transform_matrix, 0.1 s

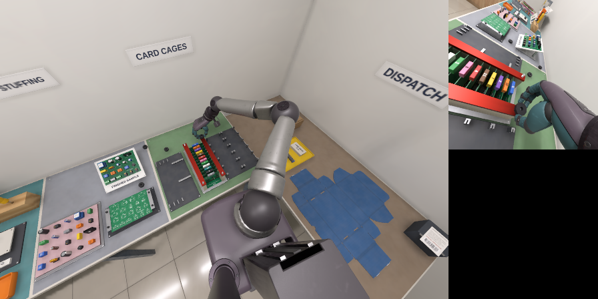R 595 61 103, 0 -1 -100, 10 100 -1, 21, tips 16 29 124, 24 66 125, 6 64 125, -10 43 56, -22 42 51. Base. Camera 8 128 824, 52 -19 -84, -34 -94 0
matrix: -0.995 0.097 -0.003 0.595 0.097 0.995 -0.009 0.061 0.002 -0.010 -1.000 0.103; gripper: 0.021; thumb: 0.016 0.029 0.124; index: 0.024 0.066 0.125; middle: 0.006 0.064 0.125; ring: -0.010 0.043 0.056; little: -0.022 0.042 0.051
base: 0.000 0.000 0.000

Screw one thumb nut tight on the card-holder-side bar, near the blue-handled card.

matrix: -0.942 0.335 -0.002 0.596 0.335 0.942 0.000 0.067 0.002 -0.001 -1.000 0.104; gripper: 0.008; thumb: 0.017 0.029 0.124; index: 0.024 0.066 0.126; middle: 0.006 0.063 0.125; ring: -0.011 0.042 0.056
